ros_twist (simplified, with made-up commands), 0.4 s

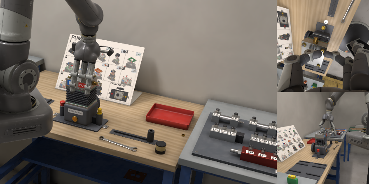R 389 209 1004, 6 16 -99, -61 -78 -16, 3, tips 0 -15 158, 30 95 176, 0 11 160, -30 95 176. Base. Camera -184 -1186 1596, 47 79 -39, 88 -47 9

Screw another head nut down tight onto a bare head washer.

twist: {linear: {x: 0.003, y: -0.001, z: 0.000}, angular: {x: -0.10, y: -0.22, z: 1.37}}
gripper: {position: 0.010}
thumb: {thumb_x: 0.000, thumb_y: -0.012, thumb_z: 0.003}
index: {index_x: 0.000, index_y: 0.004, index_z: -0.001}
middle: {middle_x: 0.000, middle_y: 0.020, middle_z: 0.005}
ring: {ring_x: 0.000, ring_y: 0.000, ring_z: 0.000}
cmd_vel: {linear: {x: 0.000, y: 0.000}, angular: {z: 0.000}}
